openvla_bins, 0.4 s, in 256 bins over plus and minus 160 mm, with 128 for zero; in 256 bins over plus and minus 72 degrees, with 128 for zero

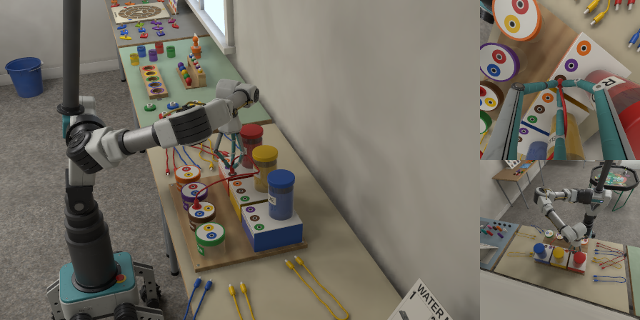R -30 16 1986, 3 84 53, 94 -21 28, 10, tips 0 -11 199, 9 6 199, -10 6 199. Base. Camera 1224, -3 -84 -54

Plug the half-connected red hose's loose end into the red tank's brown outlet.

128 128 128 128 128 128 0 128 134 126 120 124 125 135 124 125 128 128 128
